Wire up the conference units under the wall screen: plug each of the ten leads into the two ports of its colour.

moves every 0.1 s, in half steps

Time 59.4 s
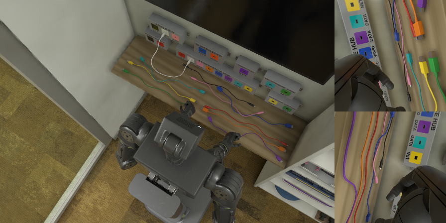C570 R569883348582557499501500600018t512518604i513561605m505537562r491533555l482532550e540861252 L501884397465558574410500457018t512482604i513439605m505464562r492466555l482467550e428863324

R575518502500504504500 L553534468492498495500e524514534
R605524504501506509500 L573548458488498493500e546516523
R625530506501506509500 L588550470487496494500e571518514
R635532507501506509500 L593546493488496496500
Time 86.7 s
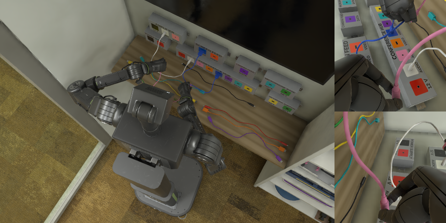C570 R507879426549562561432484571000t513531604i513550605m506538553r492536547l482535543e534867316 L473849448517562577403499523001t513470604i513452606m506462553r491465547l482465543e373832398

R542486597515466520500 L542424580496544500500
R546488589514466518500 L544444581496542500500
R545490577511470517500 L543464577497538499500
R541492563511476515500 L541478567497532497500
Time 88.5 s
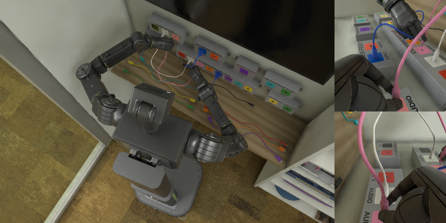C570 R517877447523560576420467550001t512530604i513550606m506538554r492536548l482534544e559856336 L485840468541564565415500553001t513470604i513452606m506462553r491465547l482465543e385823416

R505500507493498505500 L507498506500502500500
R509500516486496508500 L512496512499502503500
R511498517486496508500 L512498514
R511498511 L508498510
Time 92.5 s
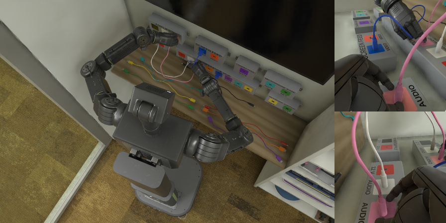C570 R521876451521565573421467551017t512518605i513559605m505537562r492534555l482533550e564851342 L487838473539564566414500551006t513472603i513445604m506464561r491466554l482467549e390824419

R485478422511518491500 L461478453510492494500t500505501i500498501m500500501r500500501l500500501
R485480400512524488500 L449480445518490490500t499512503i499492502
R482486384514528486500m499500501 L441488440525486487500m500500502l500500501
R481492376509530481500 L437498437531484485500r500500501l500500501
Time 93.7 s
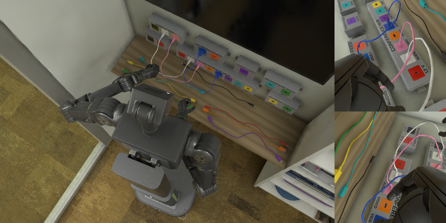C570 R509875397573549547448496585020t512517605i512562605m505537562r492534555l482533550e522863290 L460855443516542589402502517016t512481605i513441605m506464562r491466555l482467550e364836377

R548534433493542503500e492486464 L470598439491462504500
R567540442495544509500e492484464 L487594447488462503500t500503500i500497500
R580542447495546513500m501500500e493486468 L505584459485460500500t500508500i500491500
R585542450495548515500 L521578467482460499500t500513500i500486500
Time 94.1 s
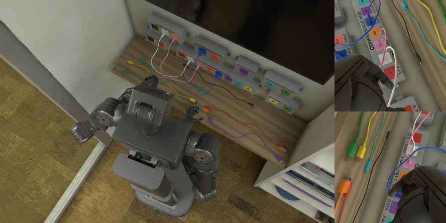C570 R522882384581554523475497597031t512509605i513569605m505537562r492534556l482533550e521861284 L456873434493549587400502491023t512485605i513436605m506464562r491466555l482467550e374850352

R588542451495548515500 L534572473481460497500t501517500i500483500
R586544451497546514500 L540568477481460495500t501517500i500484500
R587544455497544514500 L543566478481460495500t500512500e630542431
R590540461497542514500 L544564482481460495500e612530458
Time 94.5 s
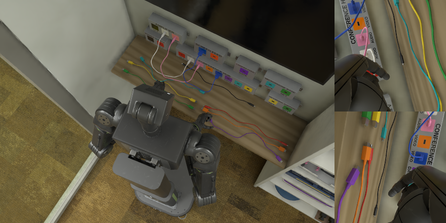C570 R537889375579561500502498600031t512509605i513570605m506537562r492534556l482533550e521859280 L462885429474559577406502467051t513504605i513417605m506464562r491466555l482467550e396861338

R594536481494536511500 L549558497484468498500e587526501
R598530503494528507500 L553548519487476499500e561528544
R603524533493518503500 L557538550492488501500e536528593
R607518555494510500500 L563528574497498503500e520524632
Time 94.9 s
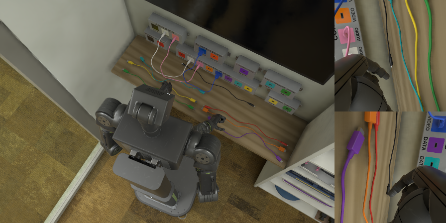C570 R554895375575564485518502598031t512509605i513570605m506537562r492534556l482533550e524860284 L471894433464564568411499455052t512505605i513417605m506464562r491466555l482467550e409865342

R612512571493504499500 L567520594500506504500e520516648
R615510578492500497500 L569514604500510506500e534506640
R615510580492498497500 L570510607500514506500e540494637
R614508576492498497500 L571508605502514506500e548486625
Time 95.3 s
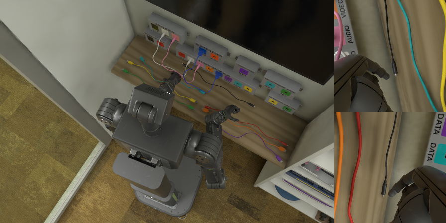C570 R574897389576562481519507598031t512509605i513570605m506537562r492534556l482533550e534865298 L484897451466562571409496459052t512505605i513417605m506464562r491466555l482467550e415867367

R604508569492498497500 L566508596502514506500e547480613
R591506562 L557506585502512504500e539474601
R567504546497498497500 L541504563501510502500e530476577
R545502531497498499500 L527500543m499499500
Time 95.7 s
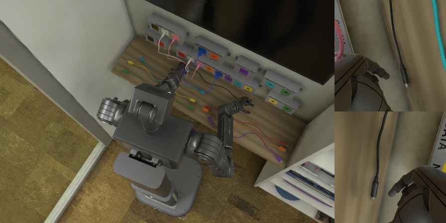C570 R590898399577560479519510598031t512509605i513570605m506537562r492534556l482533550e544865310 L493898465468560574407493465052t512505605i513417605m506464562r491466555l482467550e422864385

R521500515 L514500522500504500500
R509498505500498500500
hold
L499498498
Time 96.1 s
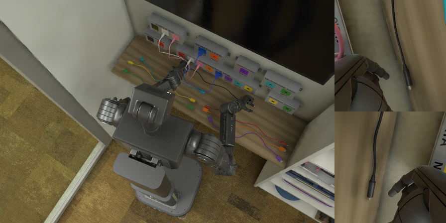C570 R592898400578560480518510598031t512509605i513570605m506537562r492534556l482533550e546864313 L495898467469560574406493466053t512505605i513417605m505463562r491466555l482467550e424862388

Lm500501500
hold
hold
R497498499 L497498499
R496498500
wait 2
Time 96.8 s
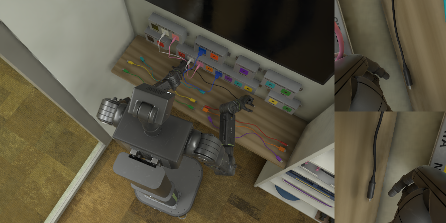C570 R591898401578560480518510598031t512509605i513570605m506537562r492534556l482533550e546864313 L495898467469560574406493466052t512505605i513417605m505464562r491466555l482467550e424862388

hold
hold
R503510503 L499510507
R508520508 L497520514
R509534511 L497534519
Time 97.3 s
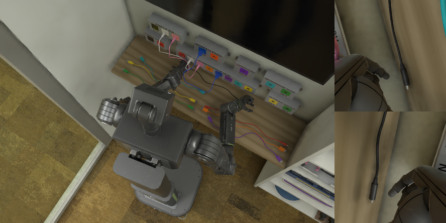C570 R592900401578560480518511598031t512509605i513570605m506537562r492534556l482533550e546864314 L494900468469560574406493466052t512505605i513417605m505464562r491466555l482467550e424862388

R507540512 L496542517
R500538500 L493538505
R493528488 L490528491l501500500
R485514474 L483516475
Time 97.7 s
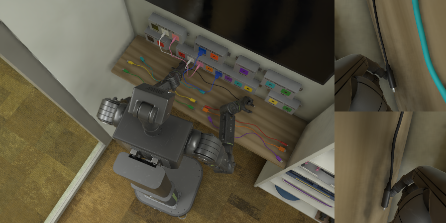C570 R592907402578560480518511598031t512509605i513570605m506537562r492534556l482533550e544865315 L493907470469560574406494466052t512505605i512417605m505464562r491466555l482467550e426862388

R479502465 L477506466
R479492465 L472502459
R481484471 L473498461
R488476486502508499500 L478490468
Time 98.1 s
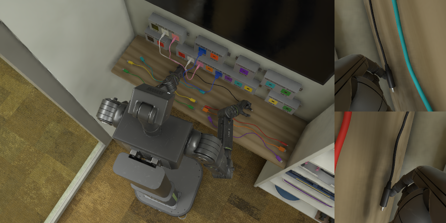C570 R589906396578560480518510598031t512509605i513570605m506537562r492534556l482533550e543865310 L489907463469560574406494466053t512505605i512416605m505464562r491466555l482467550e421864383

R496470500504516498500t500503500i500497500 L487480475500496500500t500499500i501502501
R498474510506528500500t500509500i500491500 L500472485499486498500t500493500
R500480515510536498500t500512500i500488500 L511470489500476496500t500490499e528504495
R501484519512542497500t500502500i500497500 L522474491501466493500t500491499i500499500e544500506
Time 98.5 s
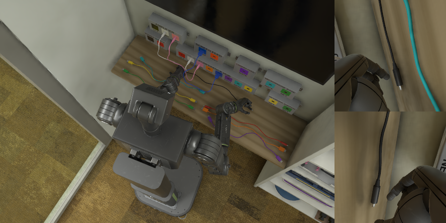C570 R589902397574561470534506594018t512518605i513560605m506537562r492534556l482533550e539866314 L489902461464561571409495458044t513497605i512418606m505464562r491466555l482467550e421865381

R503488518512542497500t501512497i501488497m500500499r500500499l500500499 L526480489502460490500t500491500e549496514
R500490515508536499500t500503500i500496500m499500500r499500500l501500500 L524484490503464492500t500488500e551496509
R500492511506528500500t501506499i501494499r500500499 L518488492501470493500t500488500i500499500e545496503
Rt501515496i502486496m500500498r500500498l500500498 L510492494t500491500
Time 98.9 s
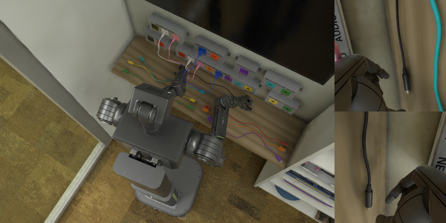C570 R589900400566562458553501585009t513524604i514554604m505537562r492534555l483533550e534867324 L493900459453562563420500440032t512484605i512416605m505464562r491466555l482467550e429864382

Rt500500501i499500500m500500501r500500501l500500501 Lt500493500
R497498499502502499500t500508498i500493498m500500499r500500499l500500499 Lt500503500i500503501
R497498499t499492502i498509503m500500502r500500501l500500501 Lt501494498i501514502m501500499r500500499l500500499
Rm500500501 Lt501500500i500503500m501500500r500500501l500501500
